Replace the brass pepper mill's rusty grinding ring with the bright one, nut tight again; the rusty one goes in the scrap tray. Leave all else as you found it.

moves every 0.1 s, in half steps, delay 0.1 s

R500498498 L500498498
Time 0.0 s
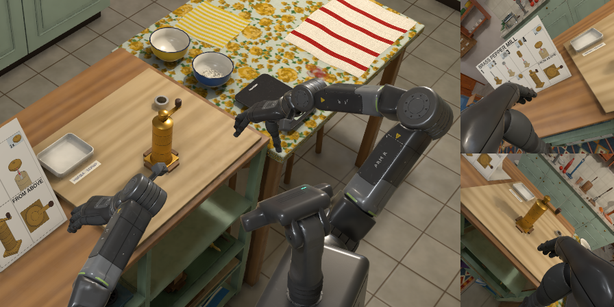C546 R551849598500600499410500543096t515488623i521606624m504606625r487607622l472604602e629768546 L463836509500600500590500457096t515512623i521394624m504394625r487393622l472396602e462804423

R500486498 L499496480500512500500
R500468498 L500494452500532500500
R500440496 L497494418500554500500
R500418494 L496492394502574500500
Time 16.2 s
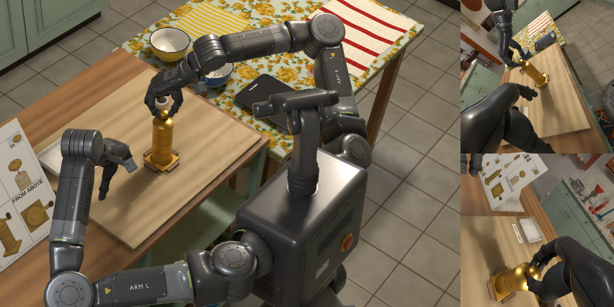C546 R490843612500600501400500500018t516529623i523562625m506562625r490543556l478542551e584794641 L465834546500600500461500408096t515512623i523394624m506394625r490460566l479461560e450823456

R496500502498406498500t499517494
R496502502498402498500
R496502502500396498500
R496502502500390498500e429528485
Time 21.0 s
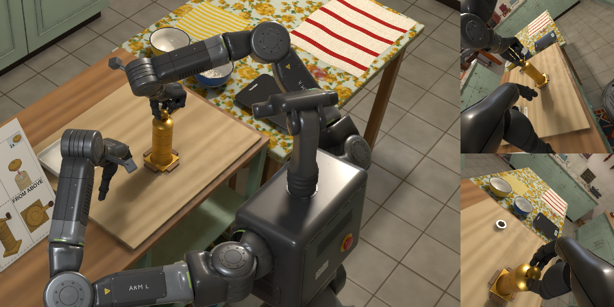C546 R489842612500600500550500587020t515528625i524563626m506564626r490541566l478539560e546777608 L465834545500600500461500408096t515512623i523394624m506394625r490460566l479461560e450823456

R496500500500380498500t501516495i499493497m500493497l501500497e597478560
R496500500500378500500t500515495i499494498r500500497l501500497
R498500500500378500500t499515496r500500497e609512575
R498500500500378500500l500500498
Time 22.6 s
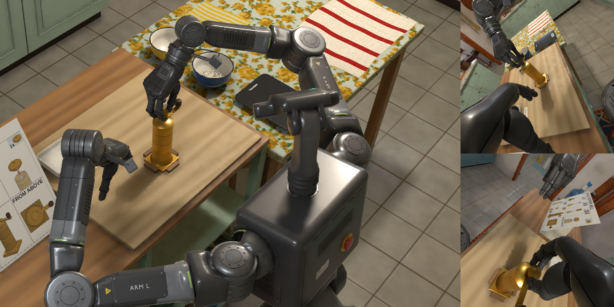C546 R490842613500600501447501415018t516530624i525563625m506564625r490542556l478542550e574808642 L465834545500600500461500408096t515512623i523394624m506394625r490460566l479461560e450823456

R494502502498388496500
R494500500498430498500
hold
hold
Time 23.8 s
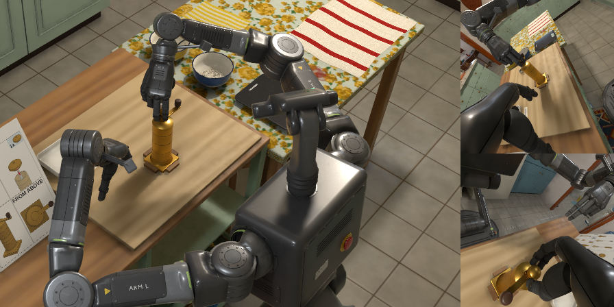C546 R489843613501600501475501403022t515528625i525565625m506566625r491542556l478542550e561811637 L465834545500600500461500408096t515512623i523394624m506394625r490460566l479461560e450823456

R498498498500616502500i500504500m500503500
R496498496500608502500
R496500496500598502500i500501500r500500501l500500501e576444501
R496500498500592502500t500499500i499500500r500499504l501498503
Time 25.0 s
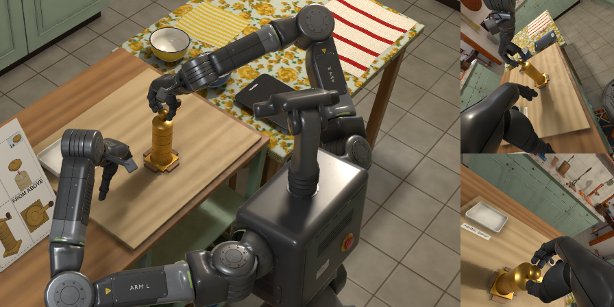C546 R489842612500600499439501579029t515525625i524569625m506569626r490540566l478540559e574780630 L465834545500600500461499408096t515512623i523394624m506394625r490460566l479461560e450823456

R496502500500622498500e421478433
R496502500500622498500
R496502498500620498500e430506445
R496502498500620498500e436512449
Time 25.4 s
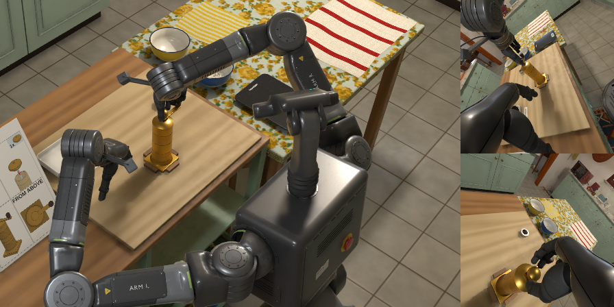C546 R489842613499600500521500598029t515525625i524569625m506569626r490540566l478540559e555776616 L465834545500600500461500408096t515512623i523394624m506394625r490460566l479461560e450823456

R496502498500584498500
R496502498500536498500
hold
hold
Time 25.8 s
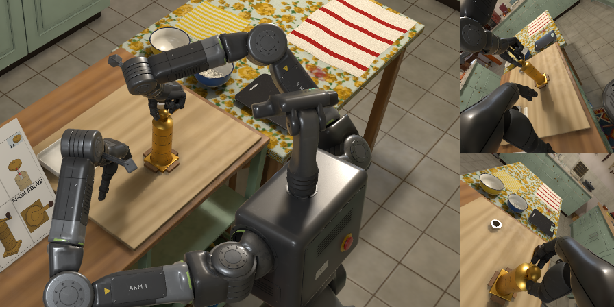C546 R489842612500600500564500576029t515525625i524569625m506569626r490540566l478540559e545779608 L465834545500600500461500408096t515512623i523394624m506394625r490460566l479461560e450823457

R496500498
hold
hold
hold
R496500498
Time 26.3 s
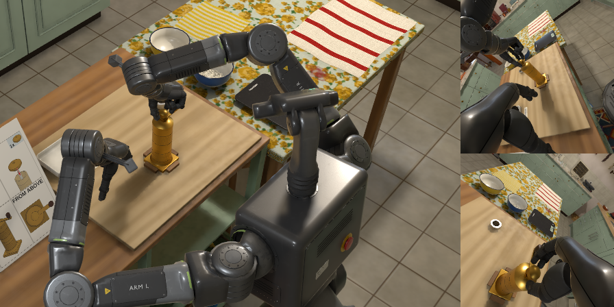C546 R489842612501600500564500577029t515525625i524569625m506569626r490540566l478540559e545779608 L465834545500600500461500408096t515512623i523394624m506394625r490460566l479461560e450823456

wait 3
R496502502500504500500t500505500i500495500m500495500
R496502502500506500500i500490500m500489500
R496502502500508500500t500505500i500495500m500494500
R494502500500500500500t499500500i500499500
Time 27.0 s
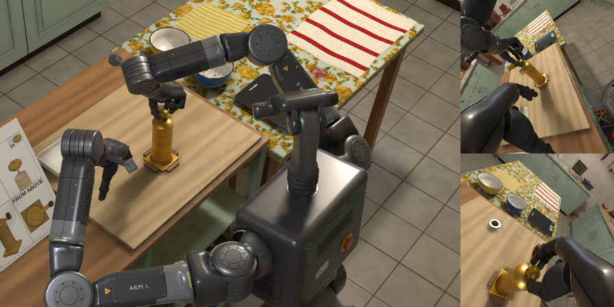C546 R489842612500600500565500576025t515527625i524567626m506567626r490540566l478540559e544779608 L465834545500600500461500408096t515512623i523394624m506394625r490460566l479461560e450823456

R494504498500456500500t500507498i499498499m500499498e537476516
R496502500500408500500t501512496i499495498m500495497r500500497l501500498
R498500500500382500500t501513496i499493498m500493497
R498498500500378500500r500500497l501500497e597478562
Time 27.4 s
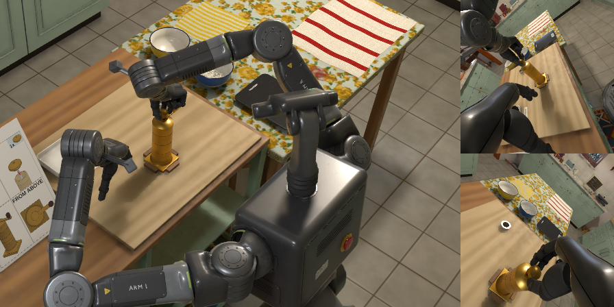C546 R489843612500600500540500591019t515529624i524564625m506564625r490540565l479540559e549776610 L465834545500600500461500408096t515512623i523394624m506394625r490460566l479461560e450823457

R498498500500380500500t501513496i499493498m500493497r500500497
R498498500500380500500r500500497l500500498e607510574
R496498500500378500500r500500497l500500498
R496498500500380500500t499513497r500500497l500500498
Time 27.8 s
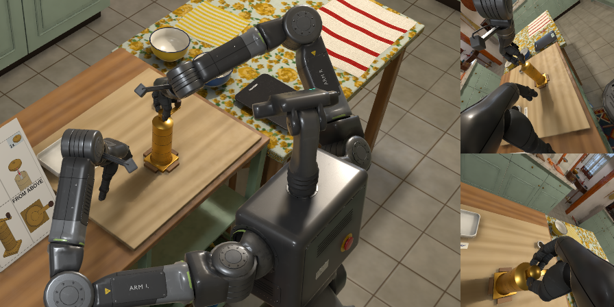C546 R489843612501600500455501589018t516530624i524563625m506563625r490540562l479540556e567776624 L465834545500600500461500408096t515512623i523394624m506394625r490460566l479461560e450823456

R498500500500390500500e593554564
R498500500500402500500r500501497l500501498
R496500500498406500500
R494500502498408500500e534578543
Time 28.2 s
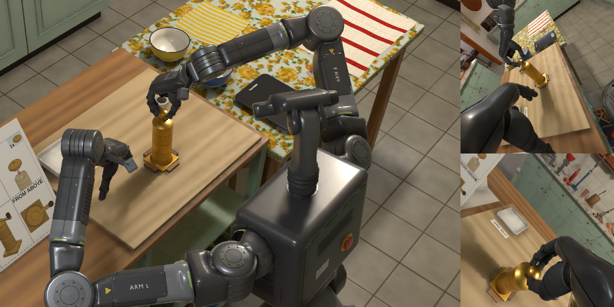C546 R490843612501600501404501529018t516530624i524563625m506564625r490540559l479540553e582786636 L465834546500600500461500408096t515512623i523394624m506394625r490460566l479461560e450823456

R496500504498410500500r500501499l500501498e516586537
R496500504500410500500
R496500502500404500500
R496500502500398500500r499501499
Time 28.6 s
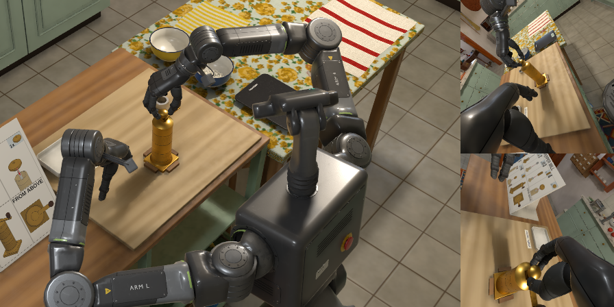C546 R490842612501600500404501473018t515530624i524563625m506564625r490541557l478541551e583801643 L465834546500600500461500408096t515512623i523394624m506394625r490460566l479461560e450823456

R496502502500390498500
R496502502500382498500e423526479
R496500500498380498500
R496500500498392498500
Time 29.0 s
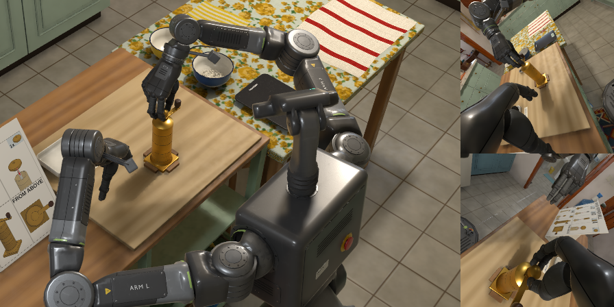C546 R489842613500600501459501409018t516530624i524563625m506564625r490542556l478542551e568810641 L465834545500600500461499408096t515512623i523394624m506394625r490460566l479461560e450823456

R496500500500434498500
R496500500
Re512492505
hold
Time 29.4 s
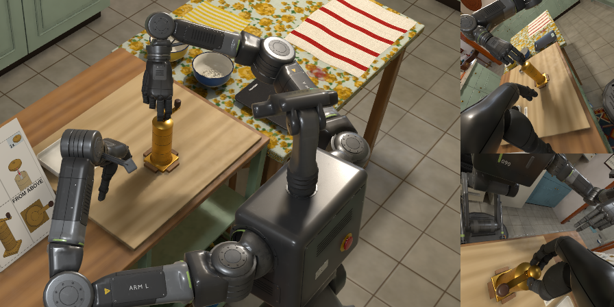C546 R489842613500600499508499400018t515530624i524563625m506564625r490542556l478542551e555812634 L465834545500600500461500408096t515512623i523394624m506394625r490460566l479461560e450823456

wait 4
R498500502
hold
hold
hold
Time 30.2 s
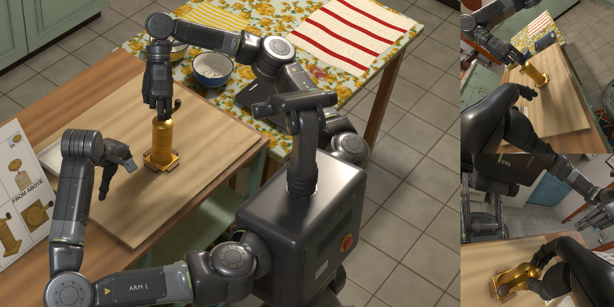C546 R489842613500600500507500400018t515530624i524563625m506564625r490542556l478542551e555811634 L465834545500600500461500408096t515512623i523394624m506394625r490460566l479461560e450823456

R496500500500496500500t500508498i499496499m500495499
R496500500500502500500t500502500i500499500m500499500
R496500500500544500500t500499500i500501500m500501500
R498502502500592500500t500499500i500501500e600494550
R498502502500616502500t500498500i500502500m500502500
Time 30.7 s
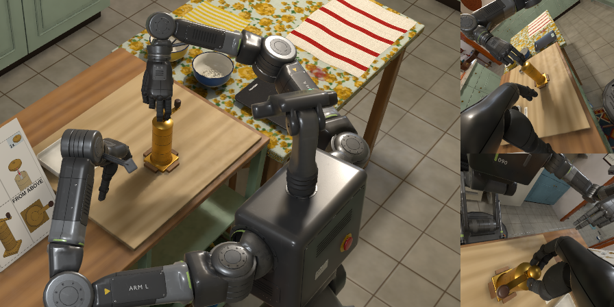C546 R489842613500600501497501400020t515529625i524564626m506565626r490542556l478542551e558811636 L465834545500600500461500408096t515512623i523394624m506394625r490460566l479461560e450823456

R498500502500620502500t500497500i500502500m500502500e618474537
R496500500498612502500t500496500i500504500m500503499
R496500498498604502500i499503499e586450506
R496502498498596502500
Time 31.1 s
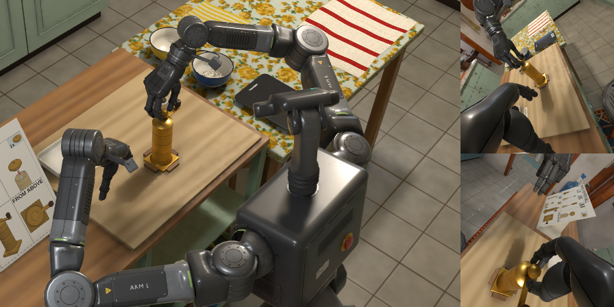C546 R490842613501600501424501435027t515526625i525568626m506568626r490542556l478542551e578806643 L465834546500600500461500408096t515512623i523394624m506394625r490460566l479461560e450823456

R496498498500592502500r500498503l500499501
R496502498500590502500r500498506l501498505e529442483
R496500498500592502500r500498506l500499504
R496500498500592500500r500500503l500500505
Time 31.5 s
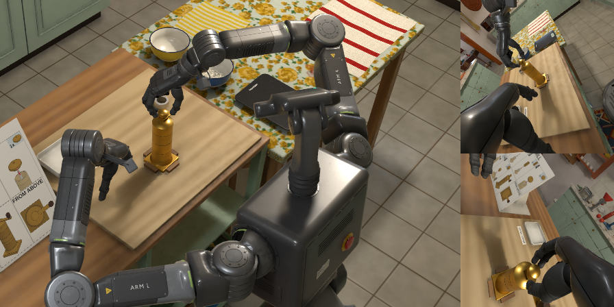C546 R490842613501600500400501497030t515525624i524570625m506570625r490540559l478540552e585794640 L465834545500600500461500408096t515512623i523394624m506394625r490460566l479461560e450823456

R496498498500596500500r500500502l500499504e472442463
R496500498500606500500r500500502l501499504
R494500498500616500500e433444441
R494502500500622500500r500500502
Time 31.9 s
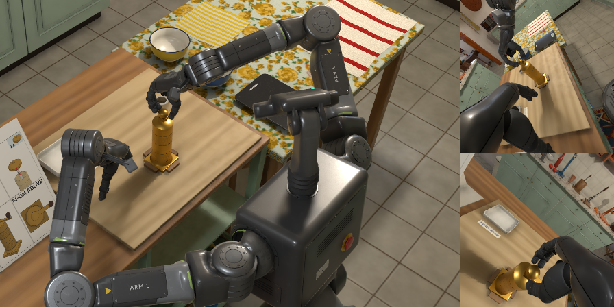C546 R490842613500600499422501562030t515525624i524570625m506570625r490540563l478539558e577782632 L465834545500600500461500408096t515512623i523394624m506394625r490460566l479461560e450823456

R494502500500622498500r500500502e419468431
R496502500500622498500
R496500498500622498500
R496502498500622498500e430506443
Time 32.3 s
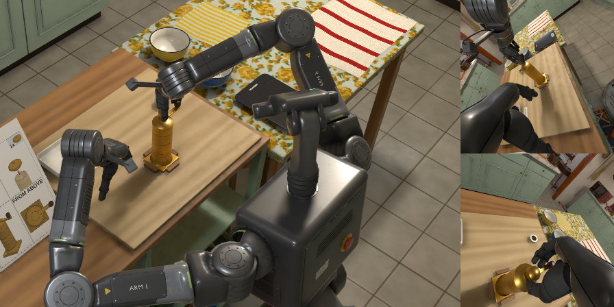C546 R489842613499600499497500600030t515525624i524570625m506570625r490540565l479539559e558776618 L465834545500600500461499408096t515512623i523394624m506394625r490460566l479461560e450823457

R496504498500608498500
R496502496500564498500
hold
hold
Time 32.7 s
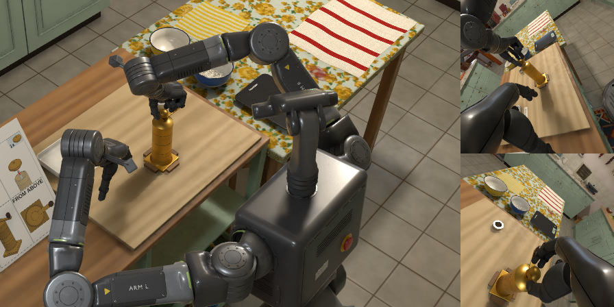C546 R489842612500600500563500577030t515525624i524570625m506570625r490540566l479539559e545779609 L465834545500600500461500408096t515512623i523394624m506394625r490460566l479461560e450823457

hold
hold
hold
hold
R494502500
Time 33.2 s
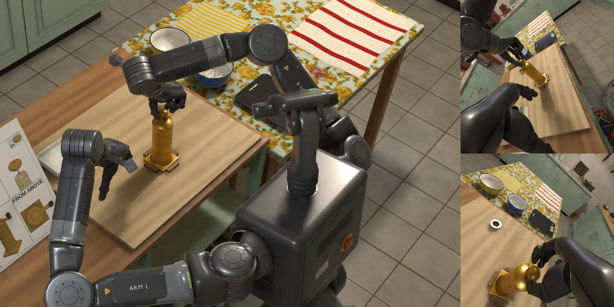C546 R489842612500600500564500577030t515525624i524570625m506570625r490540566l479539559e545779608 L465834545500600500461500408096t515512623i523394624m506394625r490460566l479461560e450823457

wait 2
R496502498500504500500t500501500m500499500
R496502498500506500500t500507500i500495501m500494500
R496502500500506500500t500510500i500490501m500489500
R496502500500498500500t500505500i500489500
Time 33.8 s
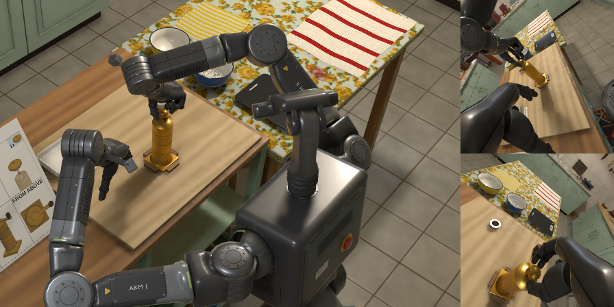C546 R489842612500600500566500575027t515526624i524569625m506568625r490540566l479539559e544780608 L465834545500600500461500408096t515512623i523394624m506394625r490460566l479461560e450823457

R496502500500456500500t500499500i500494500m501500500e537474516
R496502500500408500500t501507498i499498499m500498499
R496500500500384500500t501514496i499496498m500496497r500501498l500500498e586466550
R498500498500380498500t501518495i499494497m499493497r500500497l501500497
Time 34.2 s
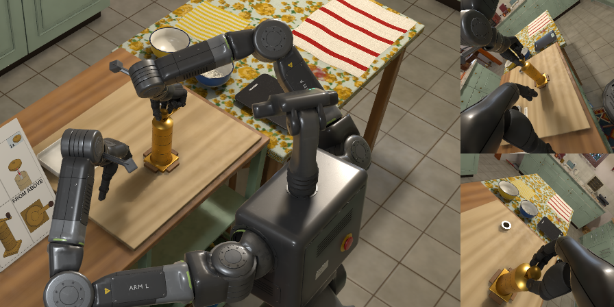C546 R489843612500600500540500592020t515528625i524563626m506564626r490540566l479539559e549776611 L465834545500600500461500408096t515512623i523394624m506394625r490460566l479461560e450823457

R498498500500378498500e603494570
R498498500500378500500i499492497r500500497l501501497
R498498500500380502500i499492498r500500497e611532579
R498498502500382500500m500493497l500500498
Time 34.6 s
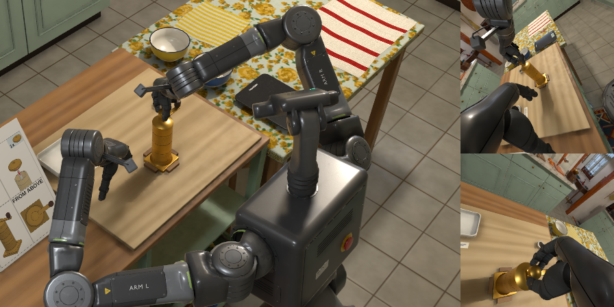C546 R489843612501600500455501589018t516530625i524564625m506563625r490540562l479539556e567776624 L465834545500600500461500408096t515512623i523394624m506394625r490460566l479461560e450823456

R496498502500390500500r500501497l500500498e591554562
R496498502500402500500
R496498502498406500500t499514495r500501497l500501498
R496498502498408500500
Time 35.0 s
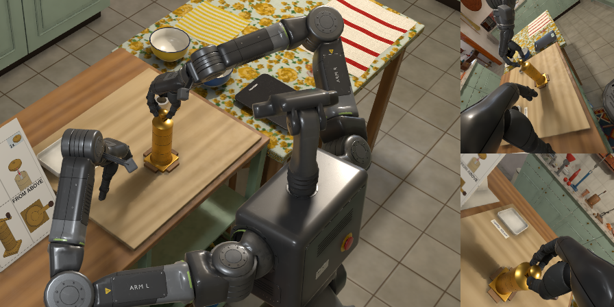C546 R490843612501600500407501537017t516531625i525563626m505563625r490541559l479540554e582786636 L465834546500600500461500408096t515512623i523394624m506394625r490460566l479461560e450823456

R496498504498410500500e518584537
R496500504500410500500t498514496i498493498r500501499l500501499
R496500504500406500500
R496500502500400500500l500501499
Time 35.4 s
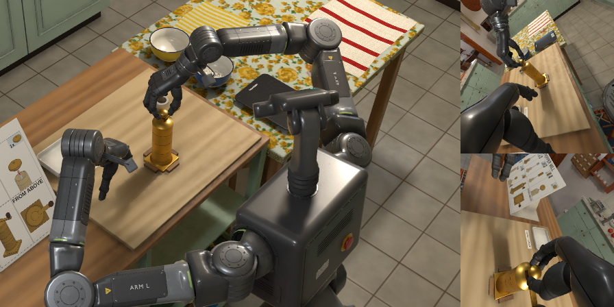C546 R490843612501600500407501464017t516531624i525563626m505563625r490541557l478541552e583801643 L465834546500600500461500408096t515512623i523394624m506394625r490460566l479461560e450823456

R494500502500390498500r500501499
R494500502500382498500e421526479
R494500500500378498500
R496500500500392498500
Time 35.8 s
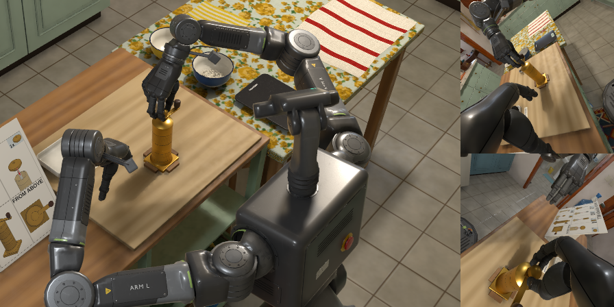C546 R489842613499600500459500409017t516531624i524563626m505563625r490542556l478542551e568810641 L465834545500600500461499408096t515512623i523394624m506394625r490460566l479461560e450823456

R496500500500434496500
Re492494492
R496500500502496498500
Rt497511497i499494498m501494498
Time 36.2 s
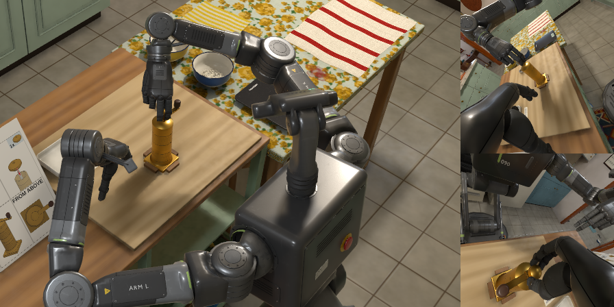C546 R489842613500600499507499400017t516531624i524563626m505563625r490543556l478542551e555811634 L465834545500600500461500408096t515512623i523394624m506394625r490460566l479461560e450823456

R496500500t498509497i499495498m501495498
R496500500500498498500t499504499i499498499m500498499
Rt501500500i500500501m499500500
R496500500502528500500t501499500i500501500m499501500
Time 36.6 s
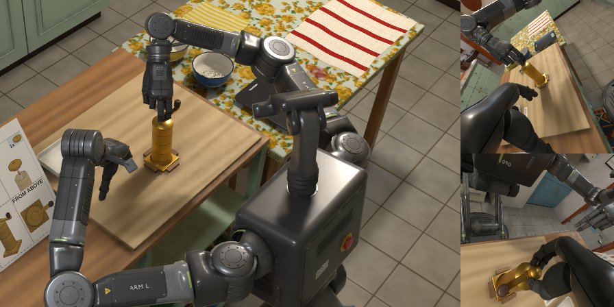C546 R489842613500600499508499400019t515530624i524564625m506564625r490543556l478542551e555811634 L465834545500600500461500408096t515512623i523394624m506394625r490460566l479461560e450823456

R496500500502574500500t500499500i500501500m500502500e582492543
R498500500502604500500t500499500i500502500m500503500
R500500500500612502500t500497500i500504500m500504500
R498502500500612502500t500496500i499505500m500504500r500500503l501498502e611474531
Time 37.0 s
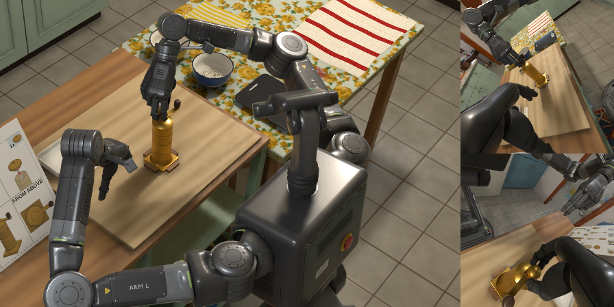C546 R489842613501600501466501406023t516528625i524566626m505566625r490543556l478542551e566810640 L465834546500600500461500408096t515512623i523394624m506394625r490460566l479461560e450823456

R496500498500610502500i499503500m501503500r500499504l501497503
R496500498500604502500i500501500m501501500r500498507l501498506e580444503
R496500496498596502500r500499504
R498500498500590502500r499500504l500500503e537442486
